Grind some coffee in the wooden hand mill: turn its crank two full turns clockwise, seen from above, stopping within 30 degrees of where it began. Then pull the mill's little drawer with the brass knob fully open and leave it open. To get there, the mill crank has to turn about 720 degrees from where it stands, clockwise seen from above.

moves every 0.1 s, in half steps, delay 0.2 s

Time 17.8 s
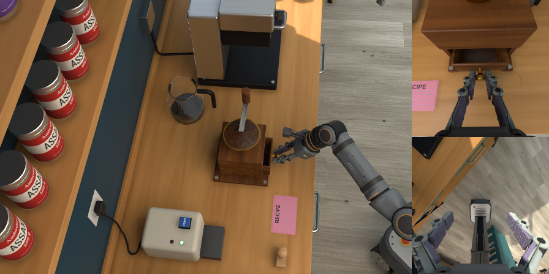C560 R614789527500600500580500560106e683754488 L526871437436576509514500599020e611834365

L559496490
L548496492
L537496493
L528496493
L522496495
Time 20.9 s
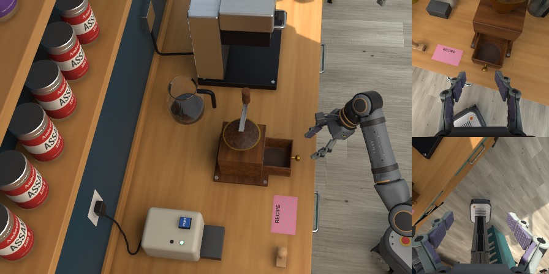C560 R614789527500600500580500560106e683753487 L551846433443582491484500599063e608833368

hold
hold
hold
hold
hold
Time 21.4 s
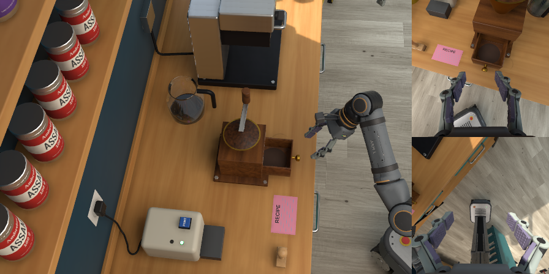C560 R614789527500600500580500560106e683753487 L551846433443582491484500599063e608833368

done
